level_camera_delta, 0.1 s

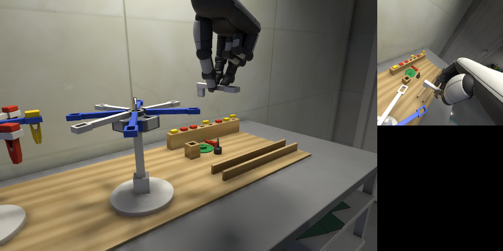R 61 58 539, -2 99 13, 67 -8 74, 6, tips 21 54 176, 34 82 178, 9 81 177, -15 61 80, -31 59 72. Base. Camera 329, 0 29 96, 100 2 0

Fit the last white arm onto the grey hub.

R452492460499494500494t502518494i498491497m499491496r500500500l501499501 B500500500
